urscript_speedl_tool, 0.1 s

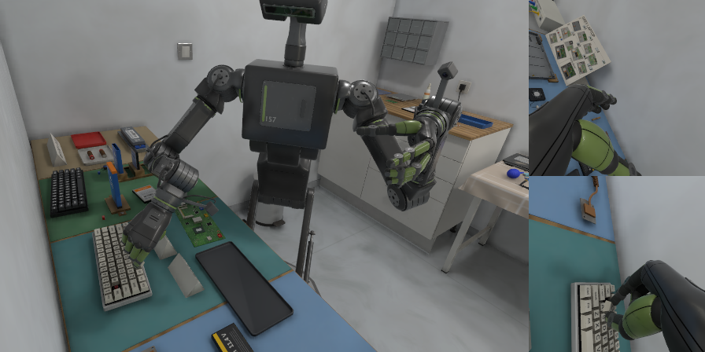R -253 548 578, -41 91 4, -17 -3 -99, 2, tips 15 35 124, 16 60 126, 6 44 65, -10 43 58, -22 41 53. L 215 200 523, -97 17 -17, -19 -14 97, 96, tips 15 12 123, 21 -106 124, 4 -106 125, -13 -107 122, -28 -104 102. Base. Camera 633, 4 46 89, 100 -8 0

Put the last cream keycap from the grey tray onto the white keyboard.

speedl(in_tool([-0.044, 0.086, 0.051, 0.66, -0.04, 1.48]), a=5) # right
rq_move(255) # right
set_thumb([0.000, 0.000, 0.000]) # right
set_index([0.000, 0.000, 0.000]) # right
set_middle([0.000, 0.000, 0.000]) # right
set_ring([0.000, 0.000, 0.000]) # right
set_little([0.000, 0.000, 0.000]) # right
speedl(in_tool([-0.001, -0.002, -0.003, 0.00, 0.00, 0.00]), a=5) # left
rq_move(0) # left
set_thumb([0.000, 0.000, 0.000]) # left
set_index([0.000, 0.000, 0.000]) # left
set_middle([0.000, 0.000, 0.000]) # left
set_ring([0.000, 0.000, 0.000]) # left
set_little([0.000, 0.000, 0.000]) # left
set_base([0.000, 0.000, 0.00])
